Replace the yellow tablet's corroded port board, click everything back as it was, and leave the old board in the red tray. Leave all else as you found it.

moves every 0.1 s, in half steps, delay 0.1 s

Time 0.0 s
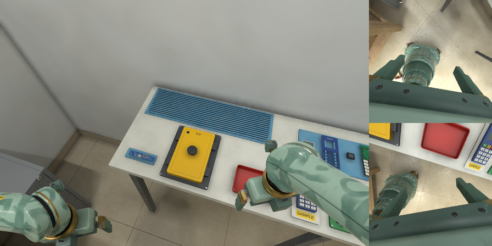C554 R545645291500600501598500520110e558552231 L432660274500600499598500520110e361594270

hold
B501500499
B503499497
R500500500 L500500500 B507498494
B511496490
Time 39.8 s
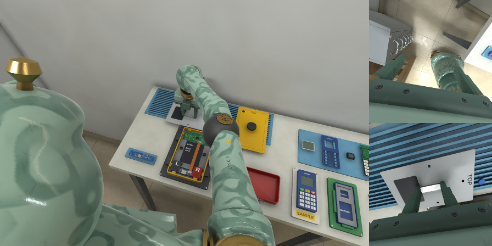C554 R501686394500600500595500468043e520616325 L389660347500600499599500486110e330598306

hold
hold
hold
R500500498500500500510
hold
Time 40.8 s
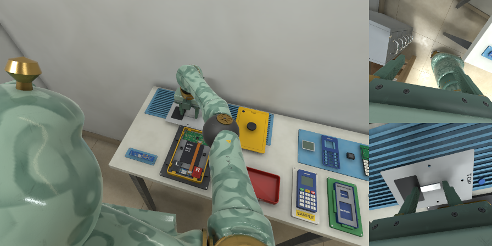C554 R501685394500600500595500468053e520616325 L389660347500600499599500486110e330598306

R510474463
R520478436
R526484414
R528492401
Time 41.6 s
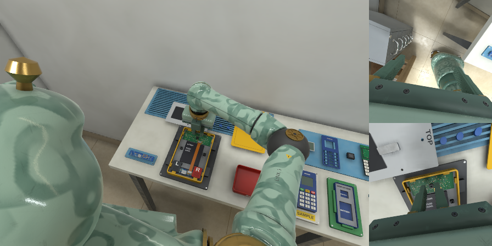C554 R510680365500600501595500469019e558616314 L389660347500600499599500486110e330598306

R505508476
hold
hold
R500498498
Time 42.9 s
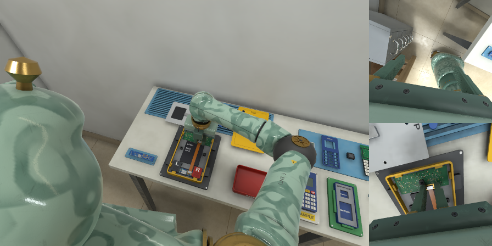C554 R511685360500600500595500468019e562618310 L389660347500600499599500486110e330598306

hold
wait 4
R500494498
R500486498
R500470498
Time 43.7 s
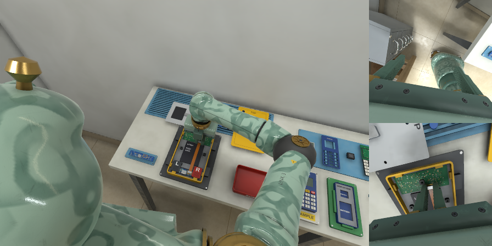C554 R511685360500600500595500469013e562618310 L389660347500600499599500486110e330598306

R504464498
R523470493
R546478485
R567488478
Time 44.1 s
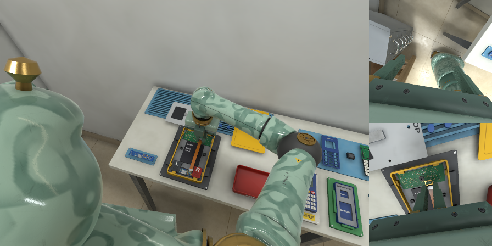C554 R513679359500600500595500468013e564615309 L389660347500600499599500486110e330598306

R582500471
R584514470
R580524471
R561534479500500500500
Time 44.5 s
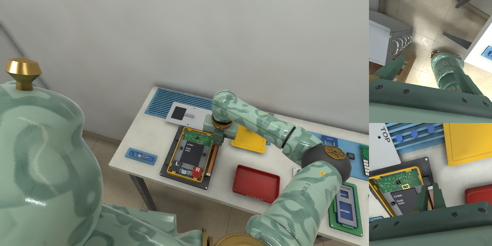C554 R529679354500600500595500469013e575614299 L389660347500600499599500486110e330598306

R540540487
R519536492
R504524498
R500516500
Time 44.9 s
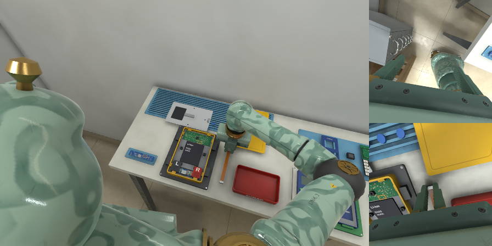C554 R539686351500600500595500469013e579616293 L389660347500600499599500486110e330598306

R500510500
hold
R498504498
hold
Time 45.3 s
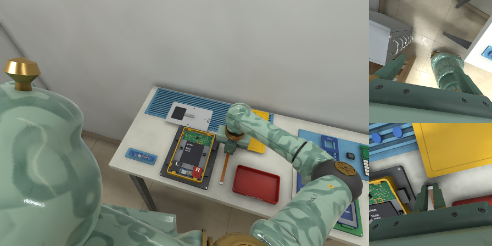C554 R539688351500600500595500469013e579618293 L389660347500600499599500486110e330598306

hold
R500502498
R500500498500500502510
hold
R498498498500500500500
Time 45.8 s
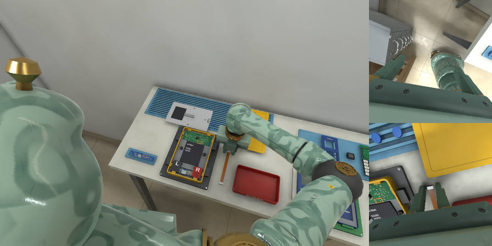C554 R539689351500600500595500469023e579618293 L389660347500600499599500486110e330598306

hold
R498496500
R500490500
R496480498500496500492
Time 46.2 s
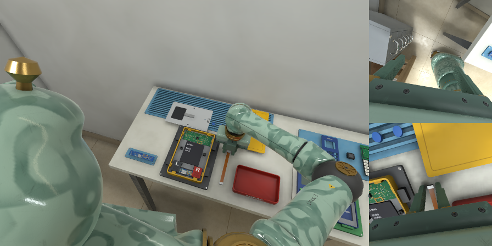C554 R539688351500600500595500469023e579617293 L389660347500600499599500486110e330598306

R479472489500474500500
R456468479500448500500
R430472465500424500500
R413478455500410502500
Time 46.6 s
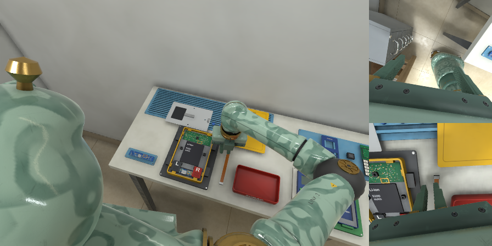C554 R532682348500600500600500494015e579616294 L389660347500600499599500486110e330598306

R405486452498402502500
R405492452498402500500
R403496450500402500500
R407500453500408502500
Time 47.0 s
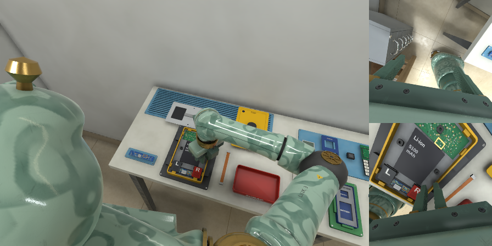C554 R512680338500600500578500562015e574617299 L389660347500600499599500486110e330598306

R418508458500418502500
R437514468500434502500
R466510482500462500500
hold
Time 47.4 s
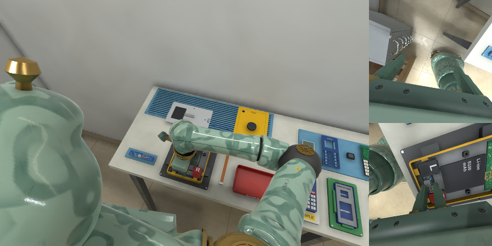C554 R496682330500600500533500594015e565622306 L389660347500600499599500486110e330598306

hold
hold
hold
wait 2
R500506500
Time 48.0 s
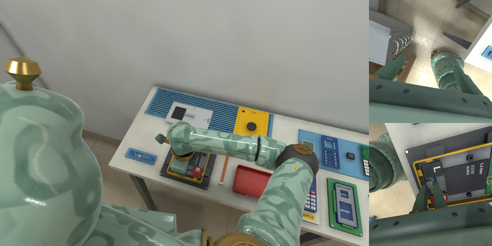C554 R496682329500600500532500595015e564623307 L389660347500600499599500486110e330598306

R498512500
R498510496
R498506496
R498508496
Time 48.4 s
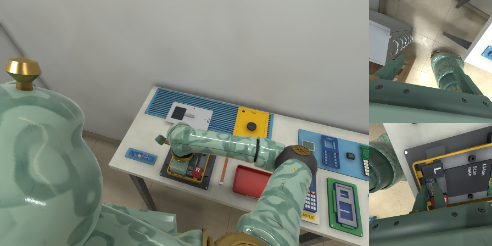C554 R496684329500600500532500595015e564624306 L389660347500600499599500486110e330598306

R500510498
R500508498
hold
hold
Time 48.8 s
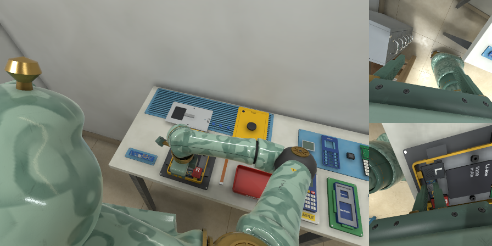C554 R496685329500600500532500595015e564625306 L389660347500600499599500486110e330598306

R500500498500500502486
hold
hold
hold
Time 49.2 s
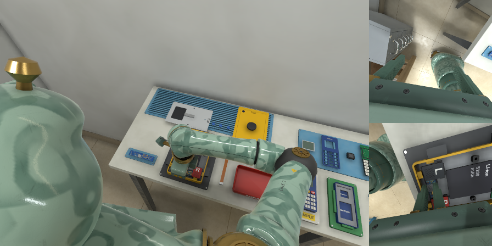C554 R496686329500600500532500595012e564625306 L389660347500600499599500486110e330598306

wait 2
R500492498
R500484498
R500478500
R498474504
R483474524
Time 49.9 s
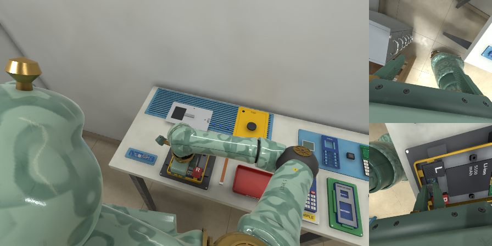C554 R496683329499600500532500595012e564623306 L389660347500600499599500486110e330598306

R467480544
R452488567
R442496582
R440506583
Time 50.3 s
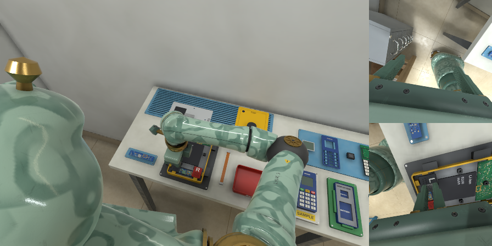C554 R489679338500600500532501595012e557620313 L389660347500600499599500486110e330598306

R440516581
R452528565502500500500
R467536544
R483534522
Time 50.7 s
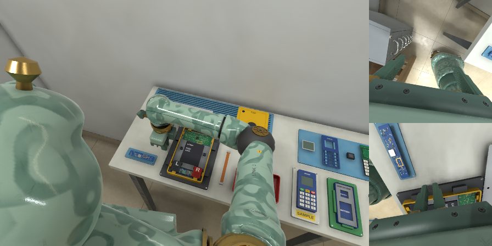C554 R477682354500600499532501595012e540622320 L389660347500600499599500486110e330598306

R495526507
R502516500
R500510498
R500506498
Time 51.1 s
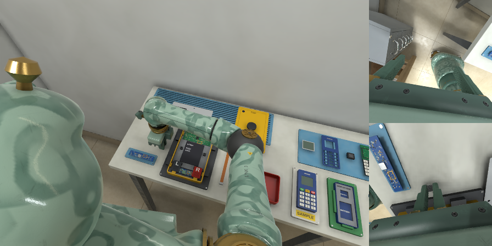C554 R475688358500600500532500595012e536626320 L389660347500600499599500486110e330598306

hold
hold
hold
R500498500500500500510
hold
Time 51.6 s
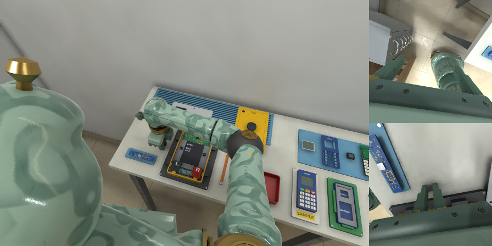C554 R475689357500600500532500595012e536626319 L389660347500600499599500486110e330598306

hold
R500500498
R500494498
R500484498
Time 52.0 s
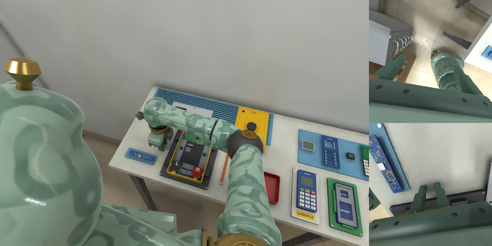C554 R475689357500600500532500595022e536626320 L389660347500600499599500486110e330598306

R507474493500500500521
R519468478
R531468459
R543474443
